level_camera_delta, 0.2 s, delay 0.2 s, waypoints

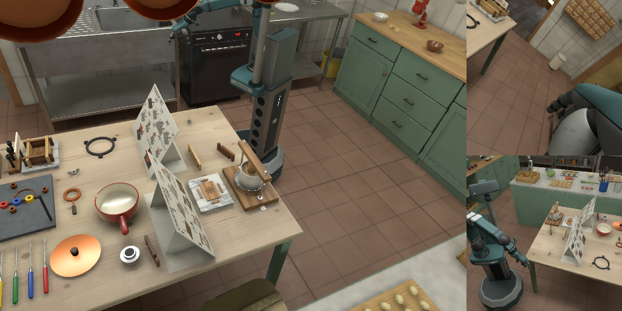R -259 887 1941, 0 100 0, -98 0 -17, 71, tips 15 -12 123, 15 106 123, 6 43 74. Base. Camera 1201, 6 68 73, 100 -8 0

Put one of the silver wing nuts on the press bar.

R500500498501500499500t500500500i500500500m500500500 B627514627
